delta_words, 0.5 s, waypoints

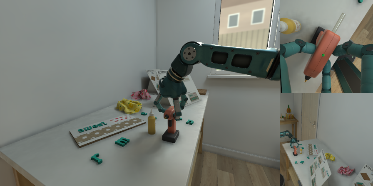R 128 185 496, 12 97 23, 88 0 -48, 31, tips 0 -30 137, 18 10 135, -18 10 135. Base. Camera 287, -1 19 98, 100 3 0

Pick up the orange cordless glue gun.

R left 4 up 20 near 6 ccw 7 close 15t500510496i495495496m506495496 B500500500
